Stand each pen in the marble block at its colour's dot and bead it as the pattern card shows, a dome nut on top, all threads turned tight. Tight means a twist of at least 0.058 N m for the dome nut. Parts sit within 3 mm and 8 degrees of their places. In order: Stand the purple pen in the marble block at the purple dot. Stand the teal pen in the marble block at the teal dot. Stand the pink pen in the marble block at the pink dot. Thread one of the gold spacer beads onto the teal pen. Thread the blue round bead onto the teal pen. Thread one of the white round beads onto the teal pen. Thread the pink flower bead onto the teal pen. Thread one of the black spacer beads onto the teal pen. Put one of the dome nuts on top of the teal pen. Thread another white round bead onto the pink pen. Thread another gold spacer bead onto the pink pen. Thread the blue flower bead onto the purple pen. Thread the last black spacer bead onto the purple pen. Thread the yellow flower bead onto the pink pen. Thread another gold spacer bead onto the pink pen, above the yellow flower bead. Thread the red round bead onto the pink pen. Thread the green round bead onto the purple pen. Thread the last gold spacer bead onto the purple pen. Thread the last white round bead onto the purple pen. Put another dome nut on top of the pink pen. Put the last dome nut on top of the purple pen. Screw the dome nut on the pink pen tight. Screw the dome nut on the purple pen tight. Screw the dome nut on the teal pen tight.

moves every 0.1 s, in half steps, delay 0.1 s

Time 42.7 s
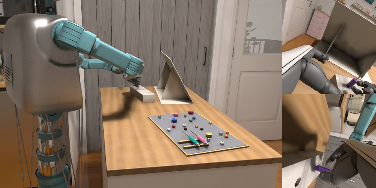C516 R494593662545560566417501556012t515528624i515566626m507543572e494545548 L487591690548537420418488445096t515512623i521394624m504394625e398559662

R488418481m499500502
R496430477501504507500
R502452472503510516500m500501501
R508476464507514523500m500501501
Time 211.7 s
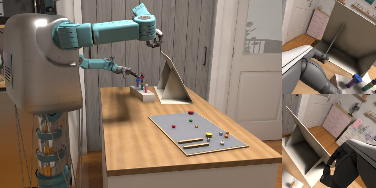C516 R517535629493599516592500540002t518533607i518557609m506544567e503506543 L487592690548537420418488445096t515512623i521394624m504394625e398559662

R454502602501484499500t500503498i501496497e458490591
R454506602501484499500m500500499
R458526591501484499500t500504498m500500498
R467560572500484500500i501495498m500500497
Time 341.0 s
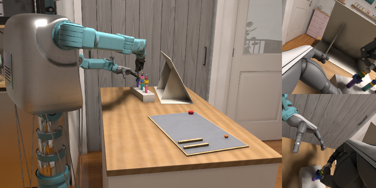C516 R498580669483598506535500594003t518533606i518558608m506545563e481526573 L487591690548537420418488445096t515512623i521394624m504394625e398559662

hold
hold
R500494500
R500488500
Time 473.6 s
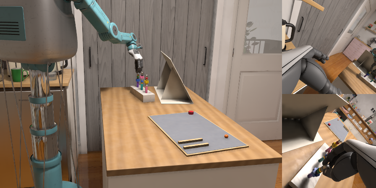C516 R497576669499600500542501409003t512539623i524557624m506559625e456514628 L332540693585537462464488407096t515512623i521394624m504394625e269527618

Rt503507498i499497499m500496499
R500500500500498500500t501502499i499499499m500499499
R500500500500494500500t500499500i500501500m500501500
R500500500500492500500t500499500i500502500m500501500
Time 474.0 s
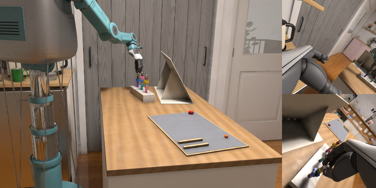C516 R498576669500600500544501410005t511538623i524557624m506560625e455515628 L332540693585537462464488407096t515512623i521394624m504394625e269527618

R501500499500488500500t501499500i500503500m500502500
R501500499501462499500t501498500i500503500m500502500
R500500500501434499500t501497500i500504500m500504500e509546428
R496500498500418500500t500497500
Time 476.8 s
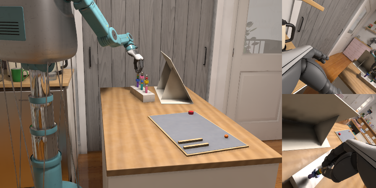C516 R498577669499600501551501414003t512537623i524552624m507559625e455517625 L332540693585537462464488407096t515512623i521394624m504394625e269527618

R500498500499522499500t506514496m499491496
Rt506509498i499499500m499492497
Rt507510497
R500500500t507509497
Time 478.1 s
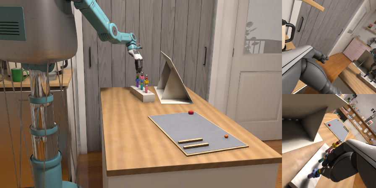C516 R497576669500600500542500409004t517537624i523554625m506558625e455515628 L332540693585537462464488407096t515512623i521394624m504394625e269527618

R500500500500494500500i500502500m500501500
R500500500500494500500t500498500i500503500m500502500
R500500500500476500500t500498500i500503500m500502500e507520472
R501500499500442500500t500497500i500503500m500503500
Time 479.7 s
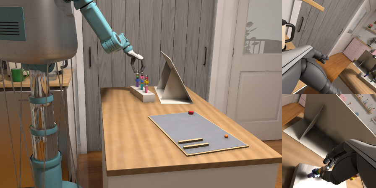C516 R496576668500600500599500489013t516532625i523562626m506560626e463527598 L332540692585537462464488407096t515512623i521394624m504394625e269527618

R499500501500506500500t500506500i500494500m500496500
R501500501500508500500t500507498i500495499m500496499
R500500500500508500500t501515495i499493498m500493497
R501500499500508500500t502518493i498492496m500491495
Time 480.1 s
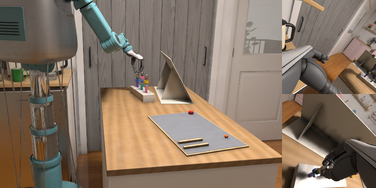C516 R496576669500600500599500483006t515536624i524557626m506557626e462527600 L332540693585537462464488407096t515512623i521394624m504394625e269527618

R503500500500512500500t501514495i499494497m500492496
R504498502500538500500i499493497m499492496e489492539
R504498502500568500500i499493498
R503500503500582500500
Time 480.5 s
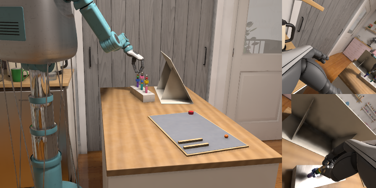C516 R497577669499600500590501457004t514537624i524556625m506556625e459526608 L332540692585537462464488407096t515512623i521394624m504394625e269527618

R501500501500586500500m500493497
R503498500500586500500
R501498501499578499500t503512496i499495498
R499498501499550499500i499497499
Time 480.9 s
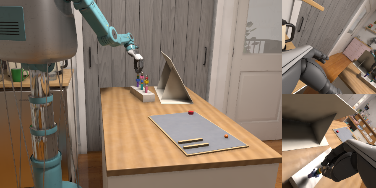C516 R497577669500600501549501413003t511538624i524555625m506557625e455517626 L332540693585537462464488407096t515512623i521394624m504394625e269527618

Rt506511497m500493497
R500498500t506510497
Rt506509497i499498499
hold
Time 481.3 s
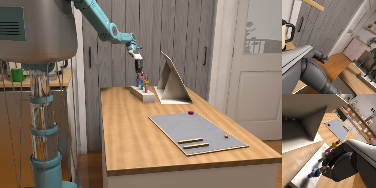C516 R497576669500600500542500409004t512538624i524555625m507558626e455515628 L332540692585537462464488407096t515512623i521394624m504394625e269527618

Rt506508497m499493497
Rm499492497
R501498501t506510497
Rt505512497i499496499m499491496
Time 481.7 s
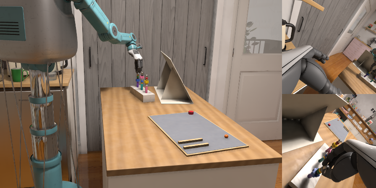C516 R497576669500600500542500409004t513537624i524556625m506557626e455515628 L332540693585537462464488407096t515512623i521394624m504394625e269527618

Rt505513496m499490496
hold
Rt505511496m500491496
Rt503506498i499498499m500496498
R500498500500496500500t500501500i500501500m500500499
R500498500500494500500t500499500m500501500
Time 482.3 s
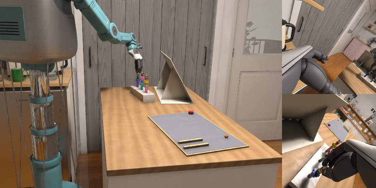C516 R497576669500600500543500410005t513537624i524556625m506558626e455515628 L332540693585537462464488407096t515512623i521394624m504394625e269527618

R500500500500492500500t500498500i500502500m500501500
R500500500500478500500t501498500i500502500m500502500
R499500499500450500500t501498500i500503500m500503500
R499500499500430500500t501495500i500506500m500505499e510544427
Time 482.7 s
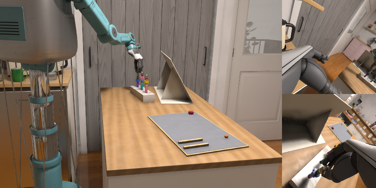C516 R498576669500600500560500420010t513534624i524558625m506561626e455520622 L332540693585537462464488407096t515512623i521394624m504394625e269527618

R497502497500424500500t501496500
R499502499500424500500t501497500
R499502499499424501500
R499500499500440503500t501499500m501500500
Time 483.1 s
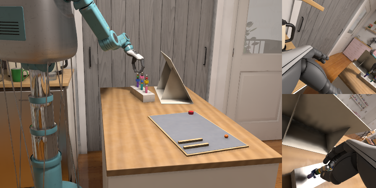C516 R497576669500600500593500464018t514531624i524564625m506564625e459526606 L332540693585537462464488407096t515512623i521394624m504394625e269527618

R499500499501470501500
hold
hold
hold
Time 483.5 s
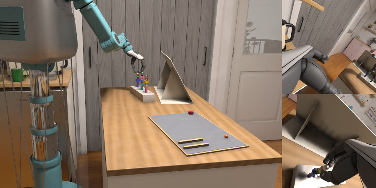C516 R497576669500600500597501477019t515530624i524564625m507564625e461527601 L332540693585537462464488407096t515512623i521394624m504394625e269527618

R501500501500504500500t500504500i500496500m500495500
R500500503500506500500
R500500503500508500500i500496500m500495500
R500500500500508500500t500504500i500495500m500495500
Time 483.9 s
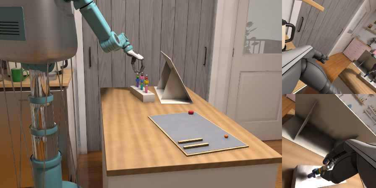C516 R497576669499600500596501474011t515533624i524560625m507560625e460527603 L332540693585537462464488407096t515512623i521394624m504394625e269527618

R500500500500508500500
R500500500500508500500t500504500i500496500m500499500
R501500499500506500500t501508498i499497499m499496498
R501500499500514500500t502516494i498494497m499492496
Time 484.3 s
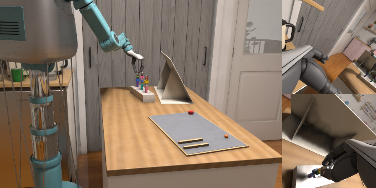C516 R497576669499600500595501469007t515535625i524556625m507558626e460527604 L332540693585537462464488407096t515512623i521394624m504394625e269527618

R501500499500548500500e489488547
R501498501500586500500t502514495i499493498m499491496
R503498503500606500500t502513496i499494498
R500498503500602500500t502515495m499489495
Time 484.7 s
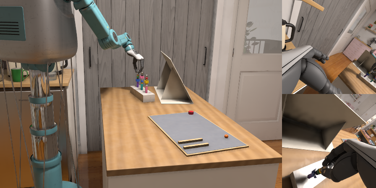C516 R498576669499600501565501424004t513537624i524554624m506558625e456521620 L332540693585537462464488407096t515512623i521394624m504394625e269527618

R499498501499564499500t504516494i499495498m500489495
Rt505517494m500488495
Ri498494498
Rt505510497i499497499m499491496
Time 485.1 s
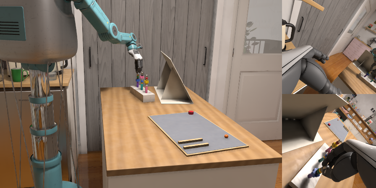C516 R497576669500600500542500409003t513538624i524554625m506558626e455515628 L332540692585537462464488407096t515512623i521394624m504394625e269527618

Rt504508498m499493497
R500498500500498500500t501503499i500499499m500497499
R500500500500494500500t499500500i500500499m501500500
R500500500500492500500t500499500i500501500m501501500
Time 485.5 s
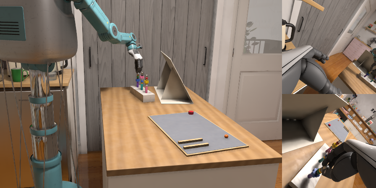C516 R497576669500600500543500410005t512537624i524555624m506558626e455515628 L332540693585537462464488407096t515512623i521394624m504394625e269527618

R500498500500488500500t500499499i500502500m500502499
R500500500500466500500t501498499i500503500m500502499
R499500499500438500500t501495500i500506500m500505500
R497500497500426500500t502494501i500507501m500505500e513544421
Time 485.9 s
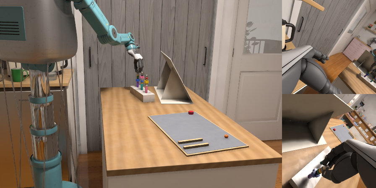C516 R497576669500600500565500424011t513534623i524559624m507561625e455521620 L332540693585537462464488407096t515512623i521394624m504394625e269527618

R497500497500424500500t502496501m500503500
R500502497500422500500
R500502500500428503500
R500500500500456503500m500499500
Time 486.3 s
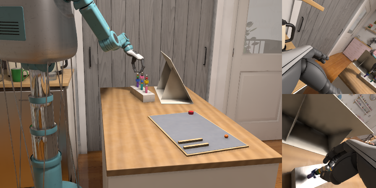C516 R497576669500600500595500470019t514530624i524564625m507565625e460527604 L332540693585537462464488407096t515512623i521394624m504394625e269527618

R500500500500484500500i499500500
hold
hold
R499500501501504501500t501503500i500497500m500497500
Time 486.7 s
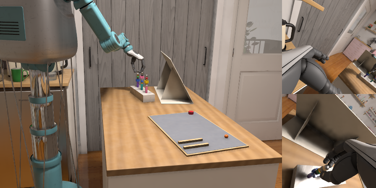C516 R497576669500600500597500477019t514530624i523564625m507564625e461527602 L332540693585537462464488407096t515512623i521394624m504394625e269527618

R499500501501506501500t501505500i500495500m500495500
R500500503500508500500i500495500m500495500
R501500501499508499500t500504500i500495500m500494500
R500500500500508500500t500504500i500495500
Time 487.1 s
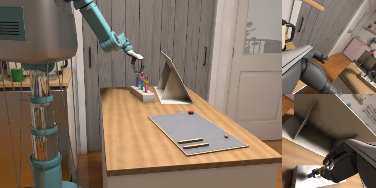C516 R497576669500600500596500472009t515534624i524559626m507559626e460527604 L332540693585537462464488407096t515512623i521394624m504394625e269527618

R500500500500506500500t500503499i500498499m500498499
R501500499500506500500t501511496i499496498m499495497
R501500499500514500500t502517494i499494497m499493496
R501500499500550500500t501514495
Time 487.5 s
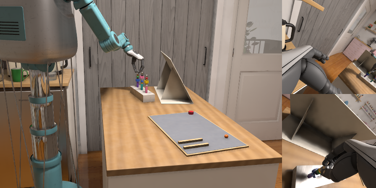C516 R497576669499600500594501466005t515537624i524557625m506557625e459526605 L332540693585537462464488407096t515512623i521394624m504394625e269527618

R501498501500586500500t501514495i499493498m500492496
R503498503500606500500i499494498
R503500503499602499500t503515495m500491496
R499498501499562499500t504517494m499489495
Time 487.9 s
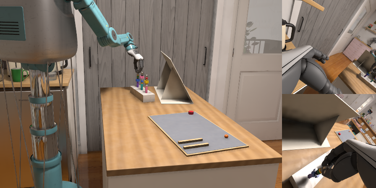C516 R498576669500600501550501414004t512537623i524554624m507558625e455517626 L332540693585537462464488407096t515512623i521394624m504394625e269527618

R497498500500522500500t506518493i498495498
R500498500t506515495i498496498
R500498500500500500500t506511496i498497499m499491496
R500498500500502500500t506513495i498495498m499490495
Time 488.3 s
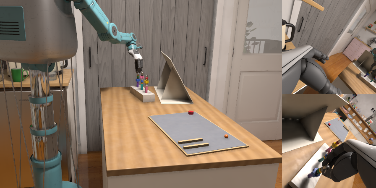C516 R497576669500600500542501409004t513538623i524555624m506558625e455515628 L332540693585537462464488407096t515512623i521394624m504394625e269527618

R500498500500516500500t506515494m499489495
R501498501500530500500
R501498501500536500500t507516494i499493497
R500498500500536500500t507516494
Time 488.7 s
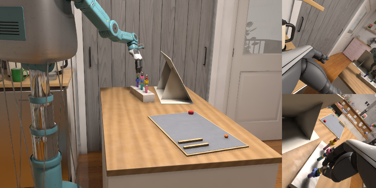C516 R498576669500600500525500403003t512538623i523555624m505558625e456508634 L332540693585537462464488407096t515512623i521394624m504394625e269527618

R500498500500522500500t508516494
R500498500500508500500i498494498
hold
Rt504516494m500491496
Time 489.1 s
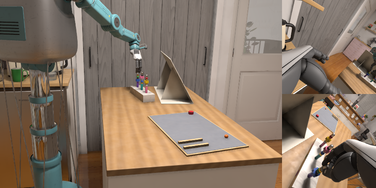C516 R497576669500600500515500401002t513539623i524555625m505556625e458502638 L332540693585537462464488407096t515512623i521394624m504394625e269527618

Rt504515494
Rt504509496i499497498m500496497
Rt504498500i500504500m501503499
Rt503491501i500509501m501508500
Rt503490502i500510501m501508501
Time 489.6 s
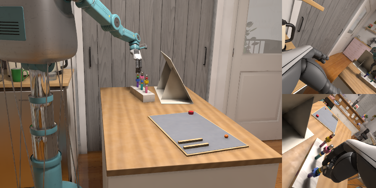C516 R497576669500600500515500401006t513537623i524558624m506559625e458502637 L332540693585537462464488407096t515512623i521394624m504394625e269527618

Rt501491502i500508501m501507501
Rt500496501i500503500m500503500
Rt500499500m500500499
Ri500499500m500499500
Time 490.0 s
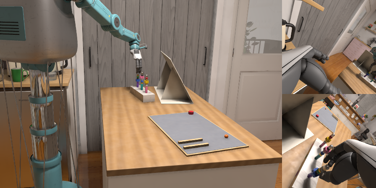C516 R497576669500600500515500401022t515528624i524566625m506566625e458502637 L332540693585537462464488407096t515512623i521394624m504394625e269527618

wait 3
R501472501
R500446503501500499500
R501446504504500499500e478532490
R500464500500500500500e459510515
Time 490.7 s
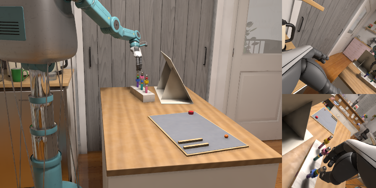C516 R498569670501600501515501401022t515528624i524565625m507566625e455508634 L332540693585537462464488407096t515512623i521394624m504394625e269527618

R498476494e462502520
R496480496e475502514
R500488497
hold
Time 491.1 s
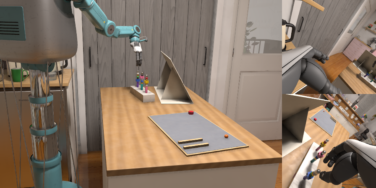C516 R497564669500600501515501401022t515528624i524565625m507566625e450508637 L332540693585537462464488407096t515512623i521394624m504394625e269527618

hold
hold
R502500496500472500500
R503500492500444500500
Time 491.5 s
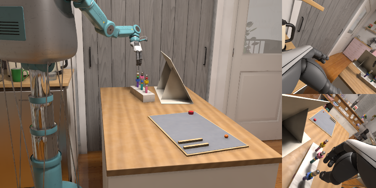C516 R498564669500600501517501402022t515528624i524565625m507566625e449511635 L332540693585537462464488407096t515512623i521394624m504394625e269527618

R502500487500422500500
R504498486500408500500
R505498488499402499500
R505498488499400499500
